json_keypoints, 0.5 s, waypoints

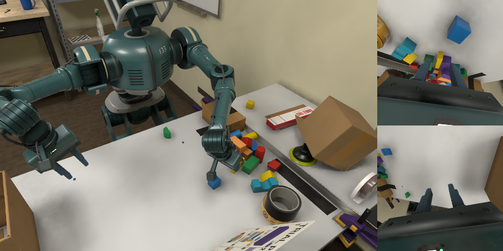R 452 -371 232, -5 30 -95, 16 -94 -31, 40. L 552 87 80, -15 48 -87, -95 -30 0, 46. Base. Camera 999 -353 744, -67 41 -63, 52 85 0
{"right": {"points": [458.5, -407.0, 346.0, 447.4, -342.6, 240.9, 456.9, -399.0, 222.5]}, "left": {"points": [570.2, 29.3, 183.7, 520.3, 76.8, 80.0, 583.3, 96.5, 79.8]}, "base": [0.0, 0.0, 0.000]}

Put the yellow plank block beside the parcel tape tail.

{"right": {"points": [458.6, -406.9, 345.7, 447.6, -342.5, 240.7, 457.0, -398.9, 222.2]}, "left": {"points": [564.5, 41.1, 161.7, 523.1, 91.0, 57.9, 568.9, 105.5, 57.8]}, "base": [-0.5, 0.0, 0.000]}
